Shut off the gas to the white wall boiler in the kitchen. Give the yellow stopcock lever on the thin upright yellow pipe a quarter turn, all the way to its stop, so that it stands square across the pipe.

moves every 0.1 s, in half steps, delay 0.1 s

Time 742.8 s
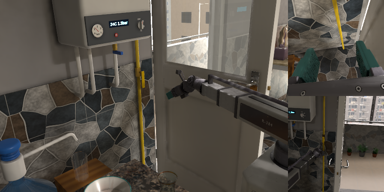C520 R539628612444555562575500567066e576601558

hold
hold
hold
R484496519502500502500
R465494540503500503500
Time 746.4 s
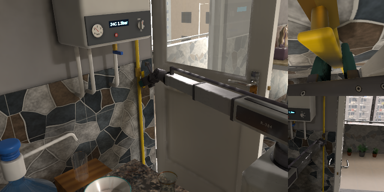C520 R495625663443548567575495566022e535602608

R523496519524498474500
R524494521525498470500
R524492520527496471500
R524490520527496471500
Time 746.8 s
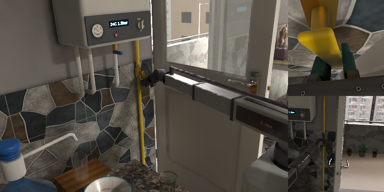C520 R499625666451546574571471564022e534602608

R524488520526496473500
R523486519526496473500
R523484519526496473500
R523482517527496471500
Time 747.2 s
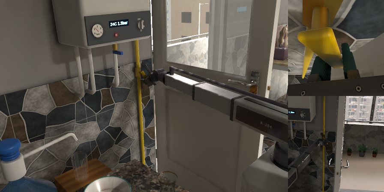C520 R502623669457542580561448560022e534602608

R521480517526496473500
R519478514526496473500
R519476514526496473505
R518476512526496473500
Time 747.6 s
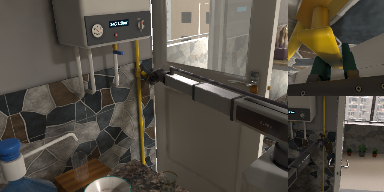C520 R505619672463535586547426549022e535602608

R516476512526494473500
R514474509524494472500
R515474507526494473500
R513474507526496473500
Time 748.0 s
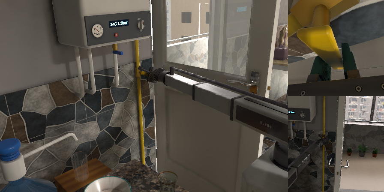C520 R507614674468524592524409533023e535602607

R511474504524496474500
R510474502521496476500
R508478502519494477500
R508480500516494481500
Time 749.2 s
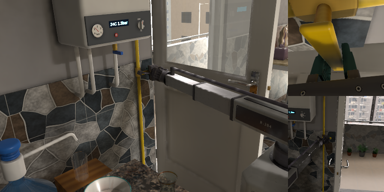C520 R508607675468509594494400507023e536602607

R509490494505500497540
R512492492503500497540
R510498490503500497540
R509504488503500497540
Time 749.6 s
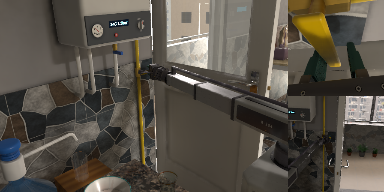C520 R509605675468508594494400506038e537602607

R517500469500500498540
R527498451500500500538
R539500431
R546502418
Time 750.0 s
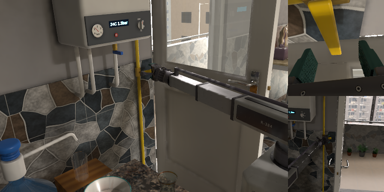C520 R513605667468507594492400505079e540602600

R547500416
R541500425
R532502444
R522502462
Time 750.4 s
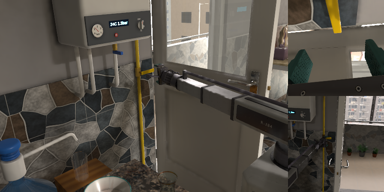C520 R521605652468507594492400505094e549602584

R510502480
hold
hold
hold
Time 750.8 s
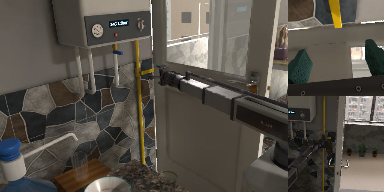C520 R524606647468508594492400505094e552602578

hold
hold
hold
hold
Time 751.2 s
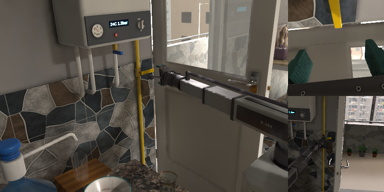C520 R524606647468508594492400505094e552602579

hold
hold
hold
hold
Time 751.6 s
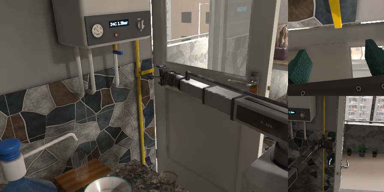C520 R524606647468508594492400505094e552602579

done
